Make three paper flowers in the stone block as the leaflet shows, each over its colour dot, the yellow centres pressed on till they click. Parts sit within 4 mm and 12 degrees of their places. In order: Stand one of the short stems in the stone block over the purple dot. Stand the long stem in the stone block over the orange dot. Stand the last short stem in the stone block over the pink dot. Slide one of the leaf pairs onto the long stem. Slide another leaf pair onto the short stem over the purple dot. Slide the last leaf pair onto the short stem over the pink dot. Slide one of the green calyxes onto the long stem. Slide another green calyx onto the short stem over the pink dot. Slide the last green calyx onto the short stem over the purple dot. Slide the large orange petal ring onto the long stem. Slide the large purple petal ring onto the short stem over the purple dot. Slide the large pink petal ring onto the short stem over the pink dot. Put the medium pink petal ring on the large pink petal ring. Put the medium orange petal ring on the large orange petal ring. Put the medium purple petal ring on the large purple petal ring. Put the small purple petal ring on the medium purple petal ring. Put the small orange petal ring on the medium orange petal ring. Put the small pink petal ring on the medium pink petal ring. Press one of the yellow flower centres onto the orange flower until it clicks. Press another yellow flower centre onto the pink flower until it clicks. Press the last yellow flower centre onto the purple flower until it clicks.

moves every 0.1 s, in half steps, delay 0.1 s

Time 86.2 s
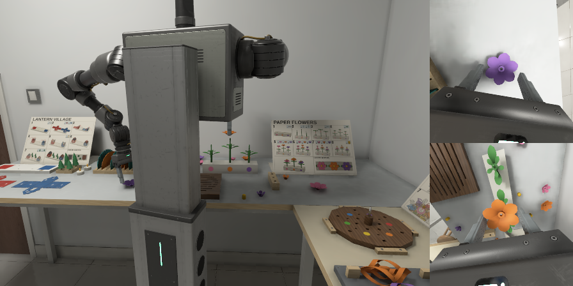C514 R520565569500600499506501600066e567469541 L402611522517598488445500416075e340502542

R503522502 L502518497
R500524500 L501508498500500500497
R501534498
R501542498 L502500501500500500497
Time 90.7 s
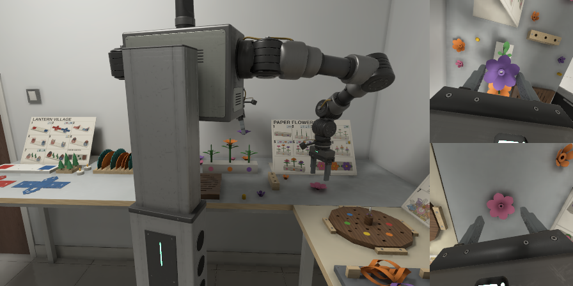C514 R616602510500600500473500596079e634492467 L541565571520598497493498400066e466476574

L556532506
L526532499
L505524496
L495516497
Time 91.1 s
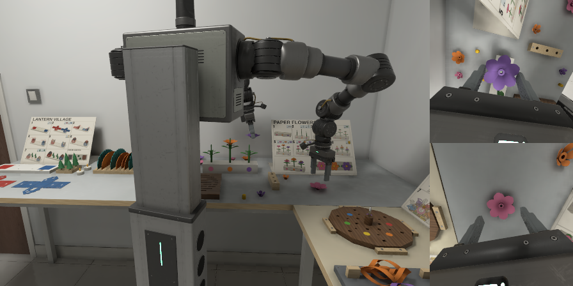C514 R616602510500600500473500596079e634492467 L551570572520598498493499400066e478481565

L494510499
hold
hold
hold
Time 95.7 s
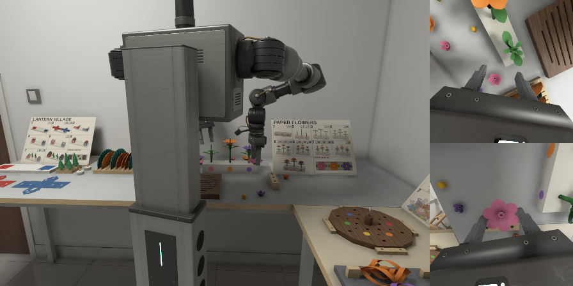C514 R545590530500600500489500599066e602497522 L488582585514598485428500431062e428479586

R396462542498510499500e390450574 L443562569500532500500e490546501
R397464548500510500500e396460559 L455568555500530500500e503558499
R399466553499508502500 L471562534500522500500e505560496
R403468558499508502500 L488552516502512501500e504554493
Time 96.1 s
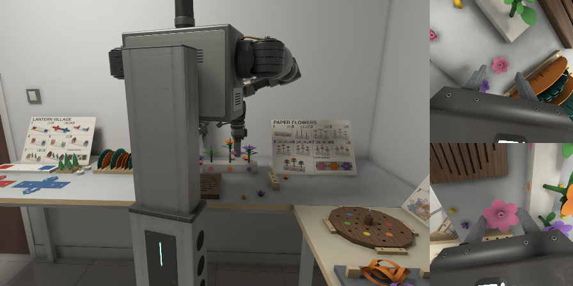C514 R525583539501600500495500600066e581488537 L477595597511598481415499448062e426487586

R404468561499508502500e398458535 L498536503e505538496
R405470563502508501500e396456526 L501522498
R405470566502508501500e401464520 L501510498
R411474565500508500500
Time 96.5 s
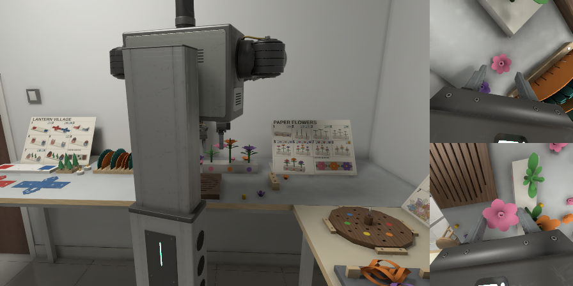C514 R506577551500600499501501600066e562481543 L477601598510598481413499451062e427494586

R424478558500508500500
R439484548 L502498501
R458488534
R472492521502502501500
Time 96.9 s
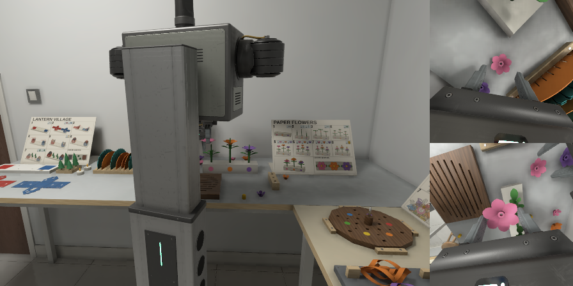C514 R491573562500600499505501600066e545479546 L477602598510598482413499451062e427495585

R483494514
R491498509
R495498504
hold
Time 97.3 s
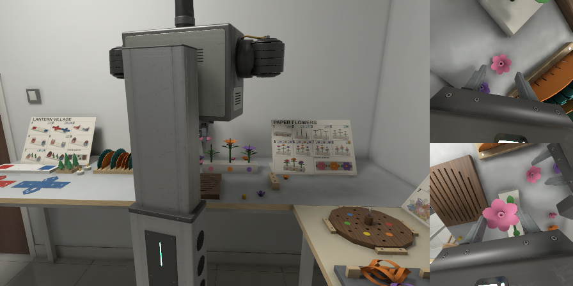C514 R488572564500600499506501600066e540478546 L477602598510598482413499451062e427495586

hold
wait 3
R515502511 L502514497
R528504523 L503528495500500500497
R538510530 L505542491
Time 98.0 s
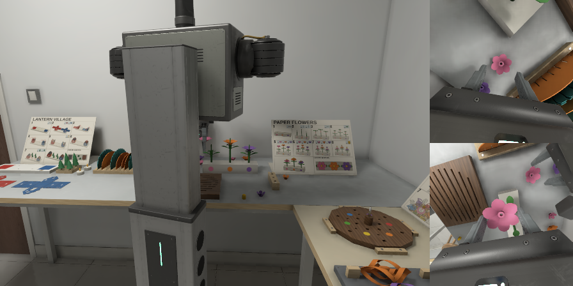C514 R489572565500600500506500600066e541478546 L477602598510598482413500451062e428495585

R539514529 L505548491
R526518519 L502542492
R511520509 L501530494501502498497
R501522503 L502516497
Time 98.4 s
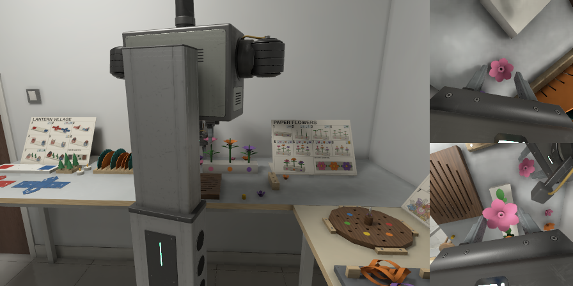C514 R496575570500600499506501600066e545480546 L478611597510598481413499451059e430502584

R500524500 L500510496500500500497
R500534500
R502542501 L500500500500500500497
R500538500
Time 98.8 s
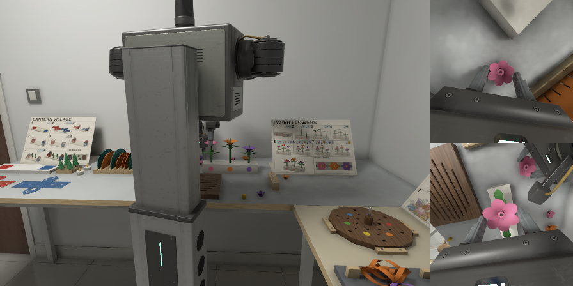C514 R496580571500600499506501600066e544483546 L478613596510598481413500451053e431504583

R498526499 L499500502500500500497
R498512499 L500500500
hold
hold
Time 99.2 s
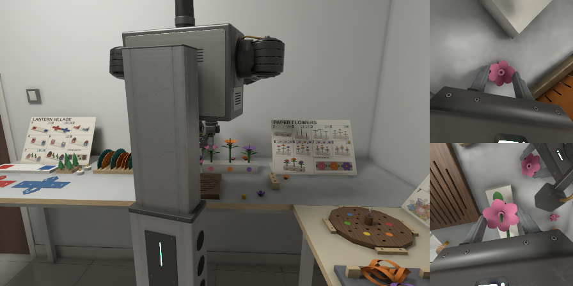C514 R496586571500600499506501600066e543488545 L478613596510598481413500451049e431504583

hold
hold
R500500500500500500513
hold
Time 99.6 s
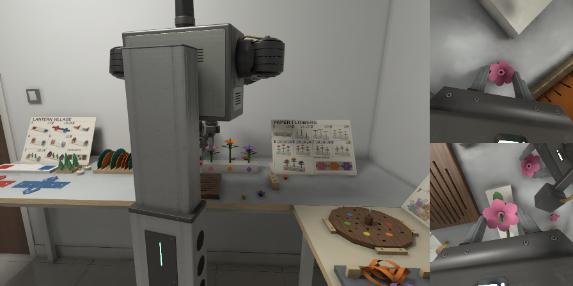C514 R496586571500600500506500600066e543488545 L478613596510598481413500451049e431504583

hold
hold
R500490500500500500497
R500472500
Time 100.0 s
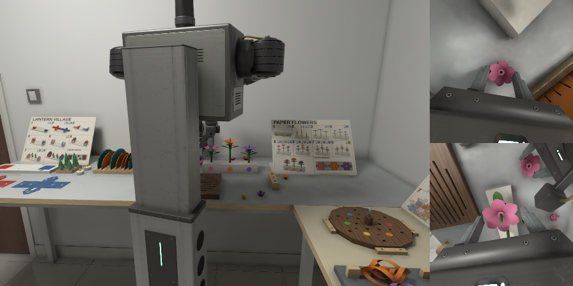C514 R496586571500600500506500600079e543488545 L478613596510598481413500451049e431504583

R506456506501504503496e515462502 L500490500
R515446518500514504497 L500474500
R534448537501524507500 L501448498
R553454557501532510497 L502422492500502500500
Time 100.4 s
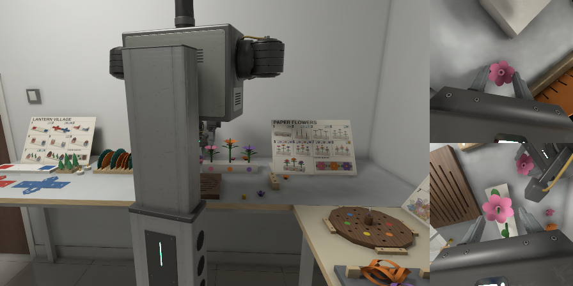C514 R498577573498600500512500599073e546482546 L478610596510598482413500451049e430502584

R567464569502538513500 L505404487
R575474579505540512497 L506394473500502500500e469418510
R579488576505540512500 L509396455500504500500e473424508
R583502569508538511497 L513408436498504499500e478434506
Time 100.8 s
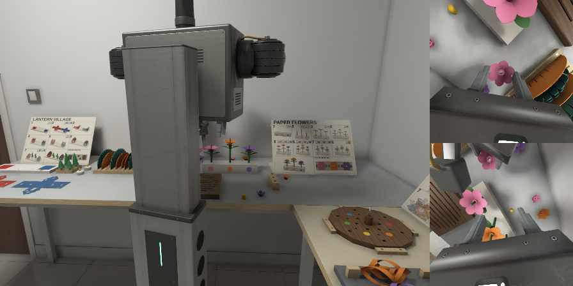C514 R511570587490599503537500593067e557479544 L479591593510598482412501452049e424490586

R588514561508540511500 L518424423
R592528556508540511497 L523440414498502499500
R594542548508540511500 L534452418500504500500
R591554542509540509500 L550462436
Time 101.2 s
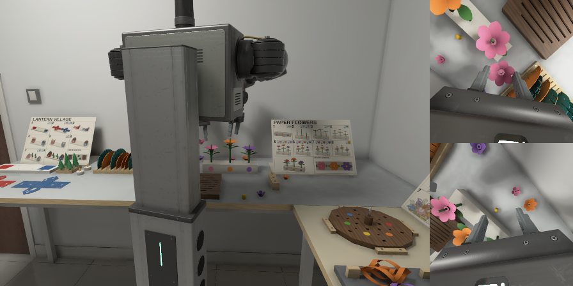C514 R528574599485598511560501580061e567484542 L482577578511598482411501454049e421479587

R582564537511540509500 L558470457
R574574535511540509500 L560480472
R559580533510536506500 L547488481
R541580532510534506500 L532494488
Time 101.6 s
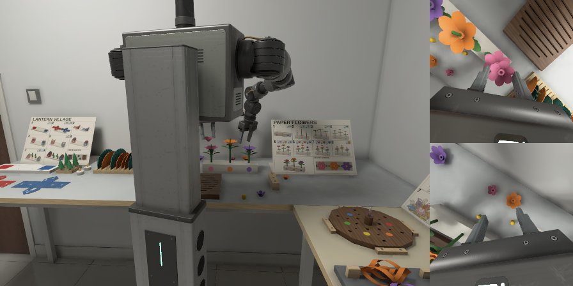C514 R545587606483596521580501561061e575495538 L493571569510598482411501455049e430476586

R521572528510528503500 L517498494498500499500
R507556520508522502500 L509500496
R497538514506514501500
R495520509503508502500 L503498499
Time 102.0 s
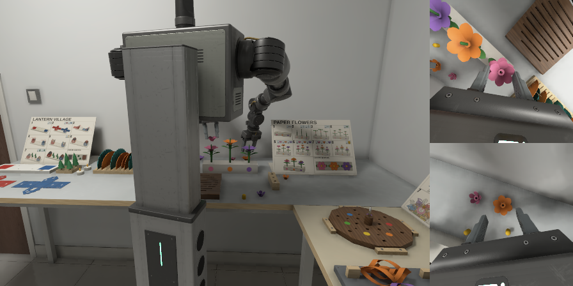C514 R549600611485594529589500545061e573507537 L497571568510598481411501455049e434476585

R496510503502504501500 Le503490499
hold
hold
hold
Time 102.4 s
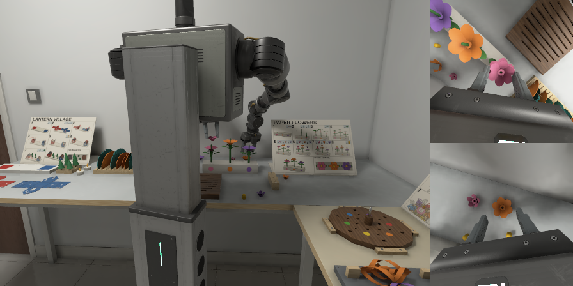C514 R549602612485594531590500543061e571509537 L497571568510598481411501455049e435475585

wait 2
R500512504 L494508506
R497526510500500500497 L489514512
R495542513 L489520512502500501500
R496548516e421538506 L494520506
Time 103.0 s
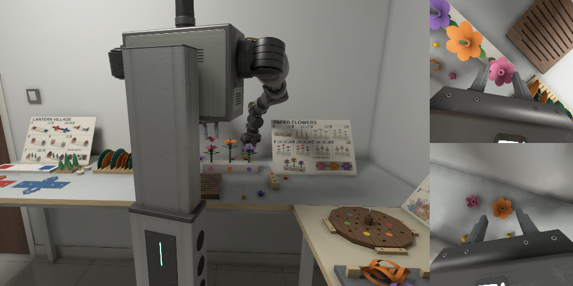C514 R549605613485594531590500543061e568511537 L496572569510598481411501455049e434476585

R498542512e418538502 L497522501
R497526510501500498497e430532498 L500522500
R498514508e454522497 L501528498
R497506505500500500497e476512498 L501534498
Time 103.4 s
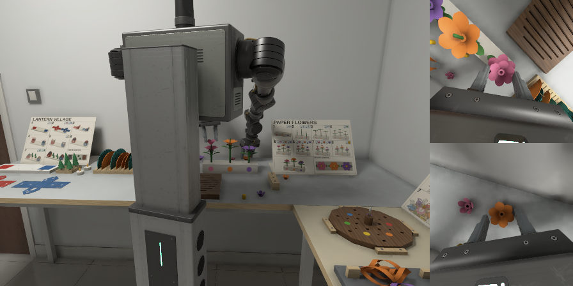C514 R548612615485594530590500543055e553518538 L495576570510598482411501455049e434479585

R501504503e492506498 L500530500
R500502500500502500497e497504498 L500520500
Re498502499 L500510500
R500500500502500501497
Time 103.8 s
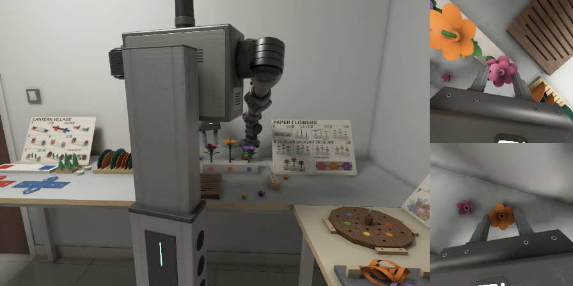C514 R548613616485594530590500543050e550520537 L496582570510598482411501455049e435483585

R501500498
R501500498500500500500
hold
hold
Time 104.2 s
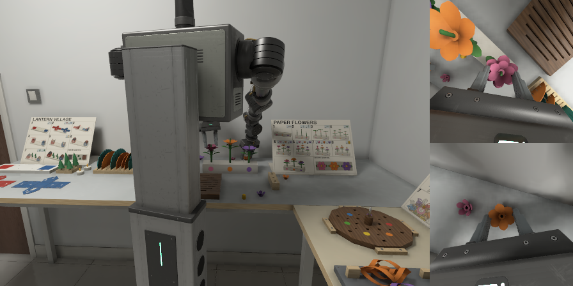C514 R548613616485594531590500543049e551519537 L496583570510598482411501455049e435483585

hold
L500500500500500500513
hold
hold
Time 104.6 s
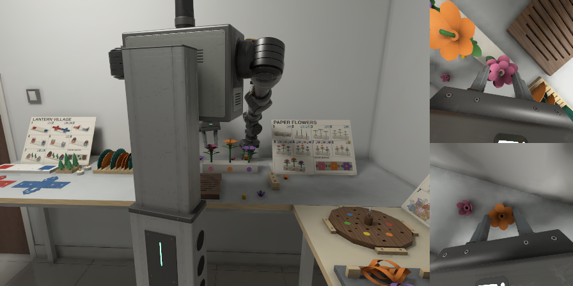C514 R548613616485594531590500543049e550519537 L495583570510598482411501455055e435483585

hold
R500492500 L500490500
R500476500 L499476502500498500500
R498450499500490500500 L493468517503494502500
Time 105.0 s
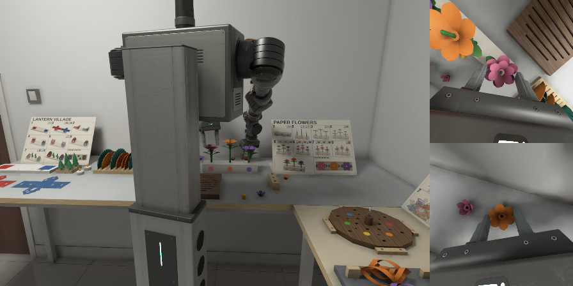C514 R547613616485594531590500543049e551519538 L495581570510598482411501455062e435483585

R497424496500478500500 L487474539509488505500
R491410492500466500500 L481492567514482508500
R483406486500460500500 L475514594516476512500
R471412474499458502500 L472534608519472515500
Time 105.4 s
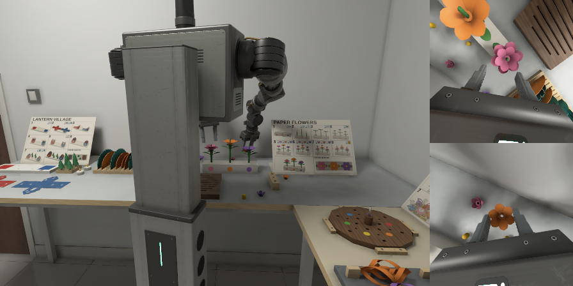C514 R546598615481594529583499556049e565507539 L493578580508599489415501447062e434479586

R461422460497458501500 L471548612519470515500
R452432443497458501500 L471554610521470516500e539528492
R450444430497458501500 L463554607520470518500e543534490
R452450422500458500500 L461552598518472517500
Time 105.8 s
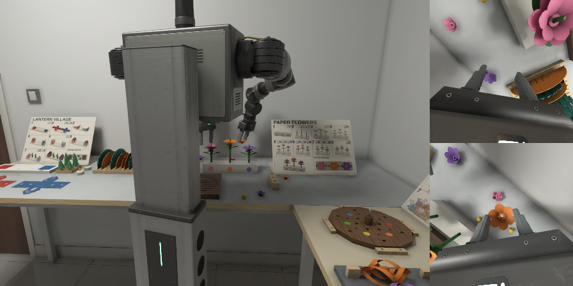C514 R538583607474594522564500577049e576494538 L487587601498600502428500431062e438483585

R459452417498458499500 L461554586516474516500
R464448418497458501500 L467552564515478515500
R468448418497458501500 L475546541509484512500e533556482
R468450418497458501500 L486536522507490508500e522548485
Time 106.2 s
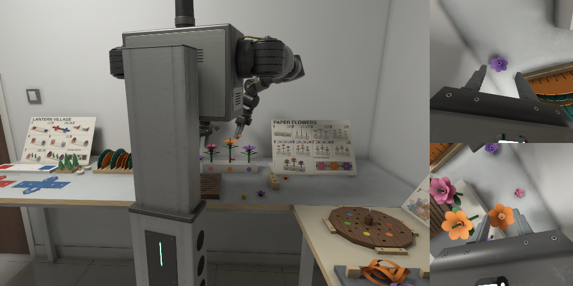C514 R530573591469594514540499592049e584486535 L480597617486599510440500420062e447492582

R466452417497458501500 L493524508504494505500
R467462429497464501500 L497512501
R469474441497472501500
R474484456498480499500
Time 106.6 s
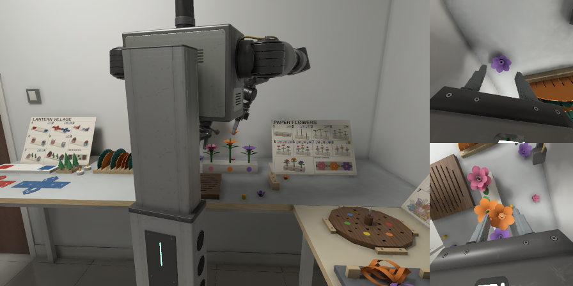C514 R524564577467594505515500599049e589478533 L478601618483598511444500417062e450499580

R482490471498486499500
R488494484499492502500
R493498492499494502500
hold
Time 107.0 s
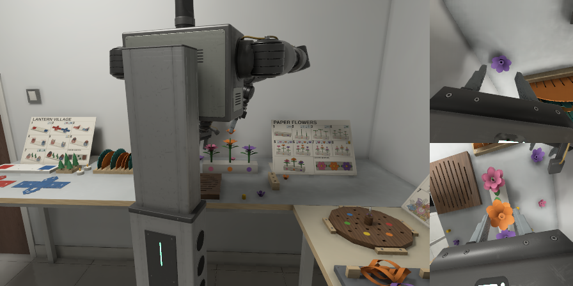C514 R521562571466594502506500600049e589476533 L478602618483598511443500417062e450499580

R499500497
hold
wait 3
R497506494 L498512503
R493514487498500499500 L495526504500500500497
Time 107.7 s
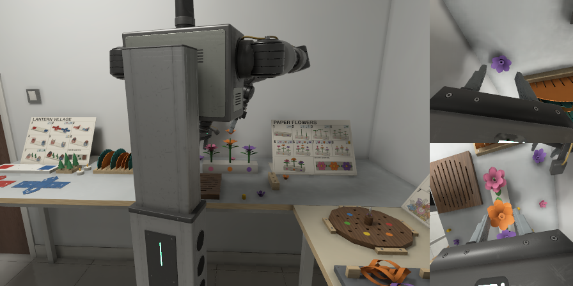C514 R521562571466594501505500600049e589476533 L478602618483598511443500418062e450499580

R493520487 L493542505
R497522494 L493548505502500501500
R498522499e498508503 L493542505502500501497
R500522500 L494530503e505536487
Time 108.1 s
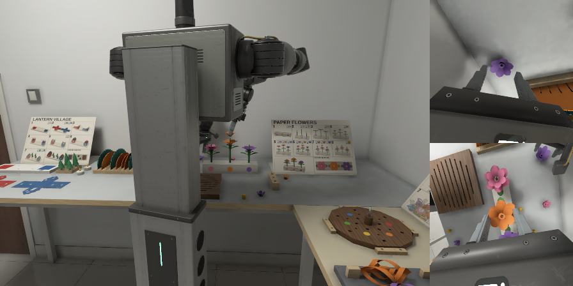C514 R520566569467594501505501600049e589479533 L477609620483598511444500417059e452505577

R500524500 L496518503500500500497
R501530498 L497510501
R500526500 L500504500500500500497
R501520498
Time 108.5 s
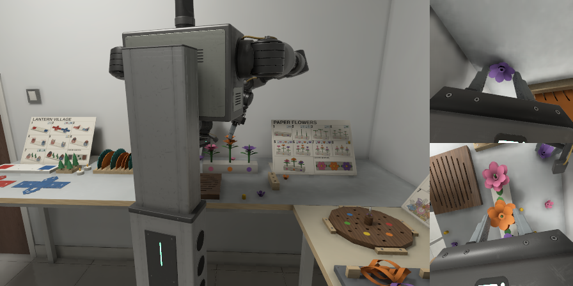C514 R520571569467594501505501600049e588481533 L476613620483598512444500417053e453511575

R500510500 L500500500500500500497
hold
hold
hold
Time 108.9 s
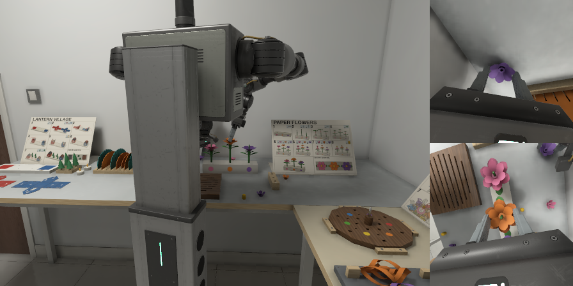C514 R520573569467594501505501600049e587483534 L476613620483598512444500417049e453511575

R500498500500500500513
hold
hold
hold
hold
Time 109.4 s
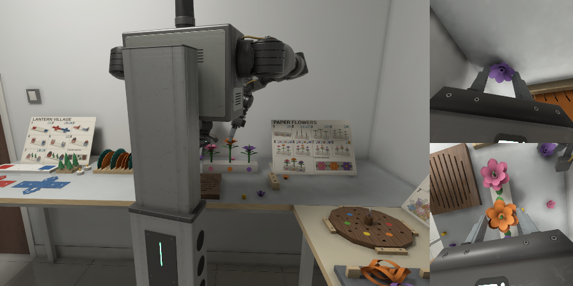C514 R520573569467594501505501600062e587483534 L476613620483598512444500417049e453511575

hold
R501492498500502500497 L497490498
R501474498501502498496 L493474496500502500500
R507462488 L492448489500512500500
R516458472500500496497 L496424479500524500500
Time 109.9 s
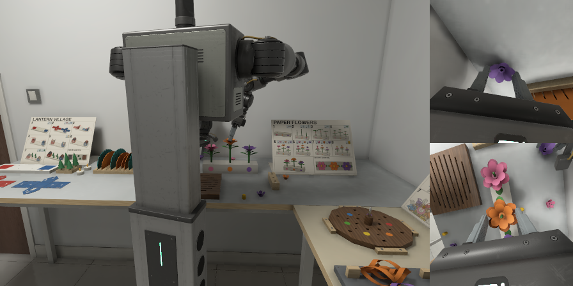C514 R520571569467594501506501600058e588482533 L476611620483598512443500418049e451509577

R530472446499500493500 L509408471500536500500
R547490421500500488497 L530404462500540500500
R555512402498500487500e548490467 L553412454500542500500e501422510
R557526394498500487497e546498466 L571424448500542500500
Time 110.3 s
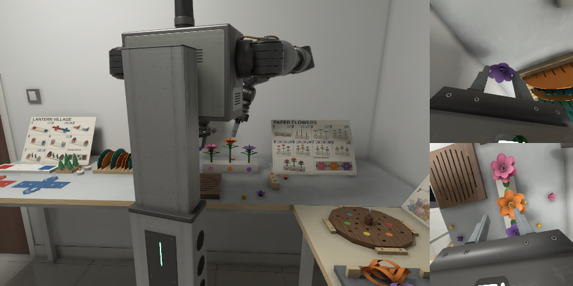C514 R525566560472596502506500600052e594477529 L477595615486598516427500431049e441494583

R550536395498500487500 L579434446499542502500
R543544398498502487500 L580442444497542501500
R539550398498502487500 L576442442497542501500
R536552399500500488500 L569438438500542500500
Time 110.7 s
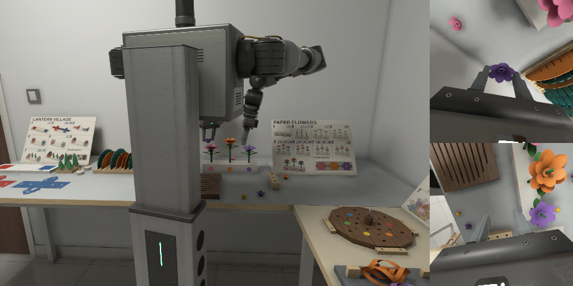C514 R535572539480598501507500600049e602479523 L492581604490598519411500455049e448482582

R532554399500500488500 L563434432500542500500
R532556399498500487497e501548494 L555430426500542500500
R528558401498500487500 L549432422500542500500e527440481
R526560400499500486500 L545438415500542500500
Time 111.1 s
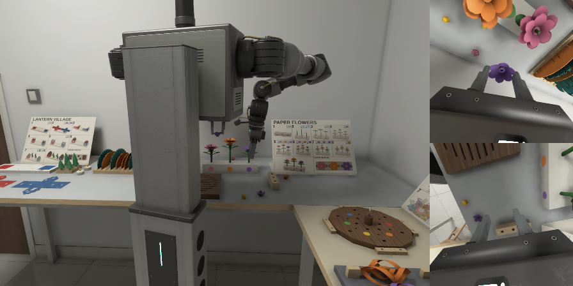C514 R542583519488599501507500600049e606488520 L505568591496598521402500482049e454472579

R525560406500502488500 L548450410497542501500
R523558414500502488500 L553466406497542501500
R520548431499500490500 L561484408500542500500
R514538451499500493500 L571502411500542500500
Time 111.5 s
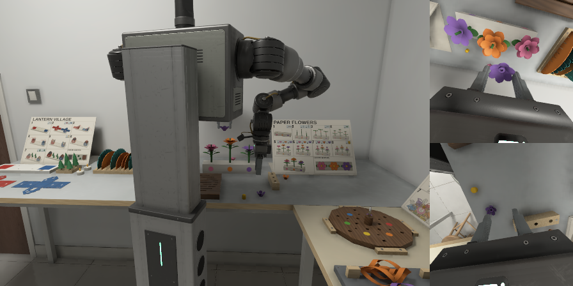C514 R547595501496600500508500600046e604502519 L514558574502598521401500512049e461463574

R508526470498500495500 L576522430500540500500
R503518486 L579542453500538500500
R501510494 L573552481500534500500
L556550502498530499500
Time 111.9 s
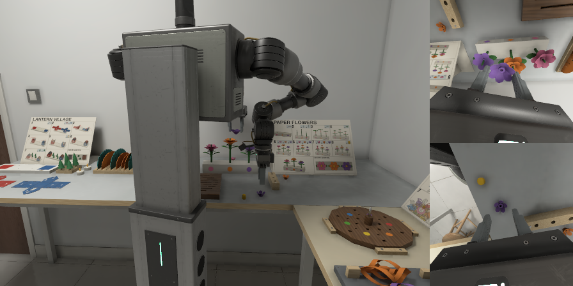C514 R549601494500600500508500600046e602510518 L529562560508598520408499539049e474466567

L539538513498522499500
L522526514501514498500
L512514511501508498500
L507508508e497520505
